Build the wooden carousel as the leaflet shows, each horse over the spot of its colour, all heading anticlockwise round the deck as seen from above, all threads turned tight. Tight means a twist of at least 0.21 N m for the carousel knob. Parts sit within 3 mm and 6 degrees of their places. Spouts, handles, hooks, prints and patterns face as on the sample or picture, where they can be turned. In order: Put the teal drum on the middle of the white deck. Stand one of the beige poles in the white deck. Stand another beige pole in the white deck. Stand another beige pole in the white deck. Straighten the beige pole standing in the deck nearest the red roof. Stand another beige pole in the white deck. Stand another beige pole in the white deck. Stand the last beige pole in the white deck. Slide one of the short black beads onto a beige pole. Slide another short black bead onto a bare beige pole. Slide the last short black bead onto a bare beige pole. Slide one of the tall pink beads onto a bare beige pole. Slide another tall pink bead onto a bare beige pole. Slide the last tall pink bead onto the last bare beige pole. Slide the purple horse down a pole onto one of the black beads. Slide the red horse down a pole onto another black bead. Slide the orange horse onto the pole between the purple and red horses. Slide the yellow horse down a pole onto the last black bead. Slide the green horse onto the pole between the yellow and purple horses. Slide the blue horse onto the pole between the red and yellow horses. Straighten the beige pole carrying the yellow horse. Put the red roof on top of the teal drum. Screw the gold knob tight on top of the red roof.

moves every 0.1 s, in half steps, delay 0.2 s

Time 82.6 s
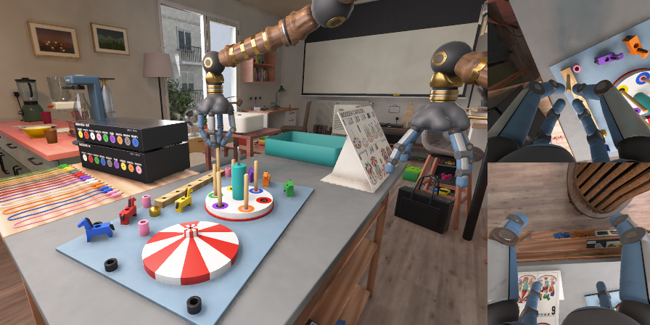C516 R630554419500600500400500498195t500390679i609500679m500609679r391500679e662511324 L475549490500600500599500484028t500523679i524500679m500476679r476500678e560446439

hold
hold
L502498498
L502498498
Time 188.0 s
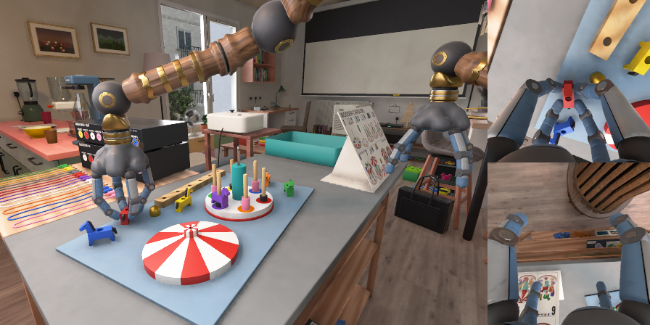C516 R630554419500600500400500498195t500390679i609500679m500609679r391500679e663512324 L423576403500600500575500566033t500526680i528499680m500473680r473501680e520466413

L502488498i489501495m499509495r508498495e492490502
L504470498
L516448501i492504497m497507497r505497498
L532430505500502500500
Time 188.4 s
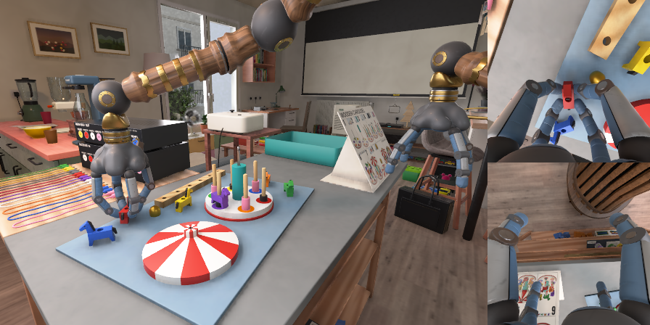C516 R630554419500600500400500498195t500390679i609500679m500609679r391500679e663512324 L423576403500600500575500566029t500524678i526498678m502476678r475502678e520465414

L552422508500504498500m496507497r505496498e550474548
L571428513500504498500e564474552
L583438515500504498500i492506497e576480547
L589446515498506498500e584484541
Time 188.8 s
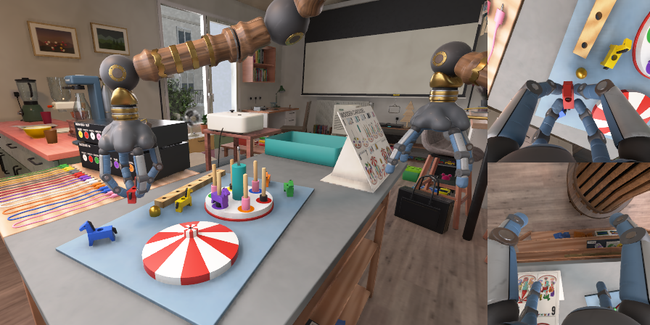C516 R630554419500600500400500498195t500390679i609500679m500609679r391500679e663512324 L432560405499600501576500565029t500524678i526498678m502476678r475502678e528460422

L593452515498506498500e587486537
L595454516500504498500e589484533
L597454516500506498500i492507496m495507497r505495498e589482529
L597452516498506498500e589480525
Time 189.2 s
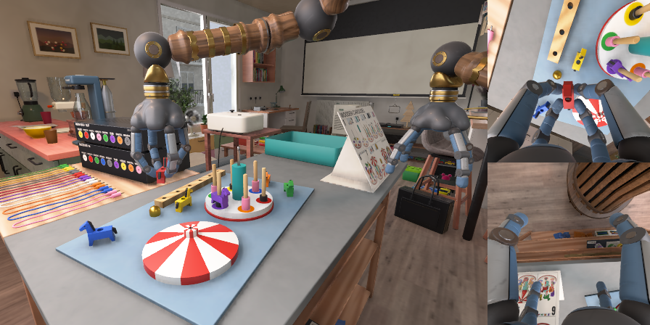C516 R630554419500600500400500498195t500390679i609500679m500609679r391500679e663512324 L451549408499600501579500561029t500524678i526498679m502476678r475502678e547456432

L595454516498506498500e589478521
L595452516
L595452516500506496500
L595452516500506496500m494507497r506494498
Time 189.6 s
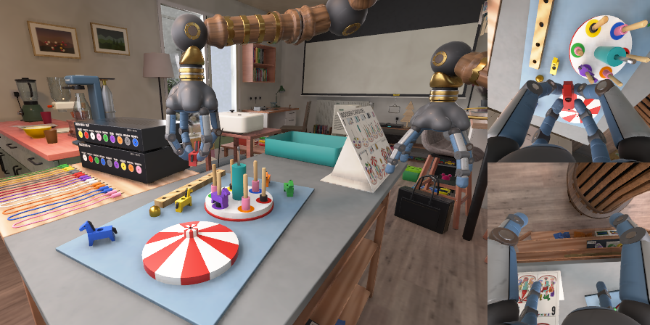C516 R630554419500600500400500498195t500390679i609500679m500609679r391500679e663512324 L471539413499600501581501558029t500524678i526498678m502476678r475502678e569452438

L595454516498506498500e594468502
L595454516498506498500e596464498
L597458516500506498500e596466492
L599468518500506498500e599472484
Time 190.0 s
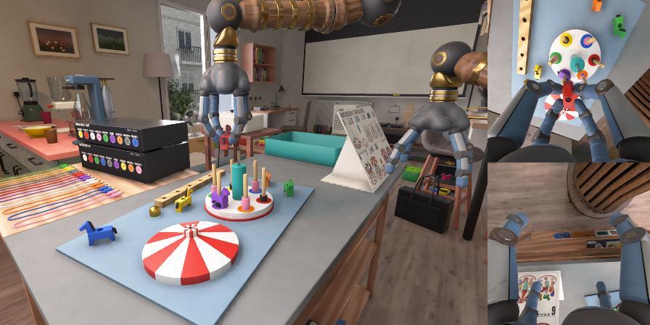C516 R630554419500600500400500498195t500390679i609500679m500609679r391500679e663512324 L492529417499600501584500554029t500524678i526498678m501476678r475502678e590446439

L589500517e589484479
L568546511498504498500
L542578506
L518592501
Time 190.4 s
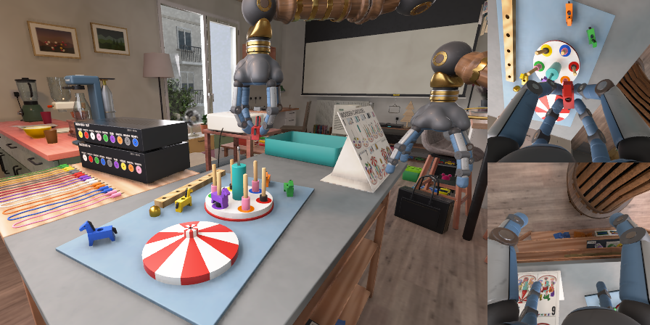C516 R630554419500600500400500498195t500390679i609500679m500609679r391500679e663512324 L511526420499600501586500551029t500524678i525498678m501476678r475502678e611440436

L504584498
L500560498
L502534498
hold
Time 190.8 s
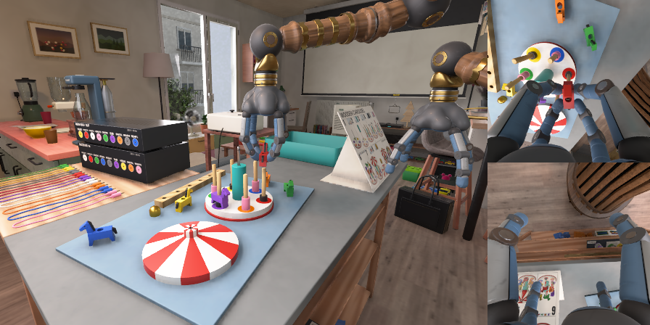C516 R630554419500600500400500498195t500390679i609500679m500609679r391500679e663512324 L515543421500600499586500550029t500524678i526498678m501476678r475502678e615449431

hold
hold
L502498498
L502500500500502500500
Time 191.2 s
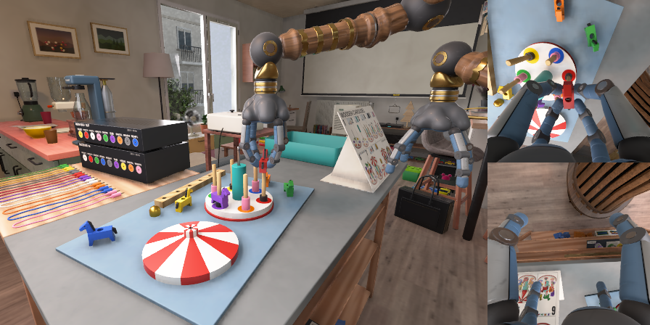C516 R630554419500600500400500498195t500390679i609500679m500609679r391500679e663512324 L515548421500600500586500551029t500524678i526498678m501476678r475502678e615451430

L502502502500506500500
L504504502502506500500
L504508500
L502508498
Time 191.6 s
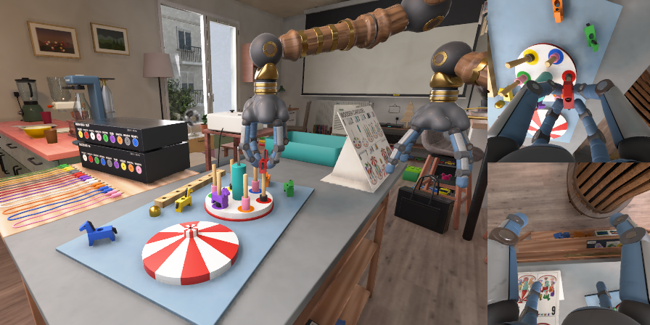C516 R630554419500600500400500498195t500390679i609500679m500609679r391500679e663512324 L515549421500600500587500549029t500524678i526498678m501476678r475502678e615452430

L502508498
L502506498
hold
hold
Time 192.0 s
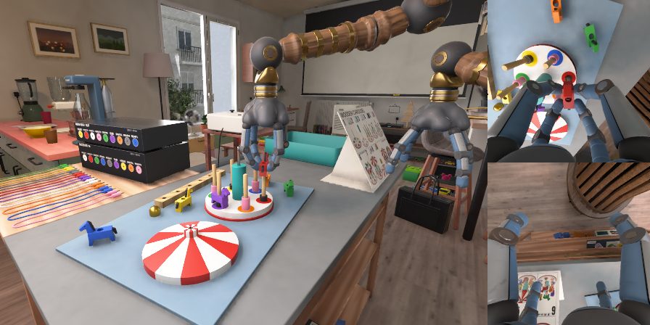C516 R630554419500600500400500498195t500390679i609500679m500609679r391500679e663512324 L515551422500600501588499548029t500524678i525498678m501476678r475502678e615453429

hold
L502510498
L504524496
L504542496e496516494
L502554498e492520492
